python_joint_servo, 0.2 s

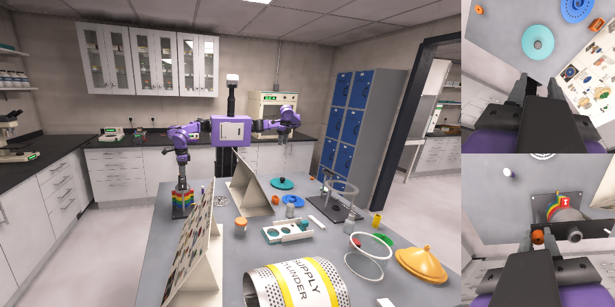R joints 88 44 101 61 -55 -121 -44, 626 -361 184, 0 0 -100, 98 20 0, 25. L joints 116 66 87 108 -22 -136 125, 449 300 312, -1 0 -100, 50 -87 0, 44. Torso joints 820. Base. Camera 1646 -267 646, -93 16 -32, 16 99 4
right.servo_j([1.531, 0.765, 1.766, 1.060, -0.960, -2.107, -0.767])
right.gripper.move(0.025)
left.servo_j([2.023, 1.152, 1.521, 1.876, -0.382, -2.374, 2.178])
left.gripper.move(0.044)
torso.move(0.820)
base.move(0.000, 0.000, 0.000)

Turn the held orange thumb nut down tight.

right.servo_j([1.532, 0.764, 1.764, 1.059, -0.959, -2.106, -0.758])
right.gripper.move(0.038)
